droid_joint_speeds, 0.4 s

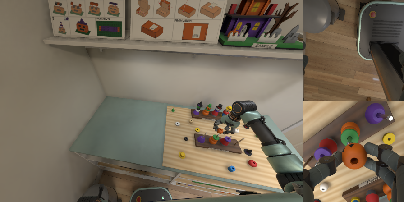R joints 7 50 95 50 -100 -43, 441 -485 996, 0 0 -100, 69 72 0, 27, tips 0 -22 145, 12 22 147, -12 21 146. L joints -51 4 121 2 -70 92, 125 249 806, 0 0 -100, -1 -100 0, 126, tips 0 75 145, 12 -74 147, -12 -74 147. Torso joints 850. Base. Camera 133 -6 1614, 70 -4 -71, -5 -100 0

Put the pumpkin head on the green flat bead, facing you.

[0.01, -0.01, -0.01, -0.01, 0.00, -0.01, 0.91, 0.000, 0.000, 0.000, 0.000, 0.000, 0.000, 0.000, 0.000, 0.000, 0.01, -0.01, 0.00, -0.01, -0.01, 0.00, 0.00, 0.000, 0.000, 0.000, 0.000, 0.000, 0.000, 0.000, 0.000, 0.000, 0.000, -0.002, 0.000, -0.008]
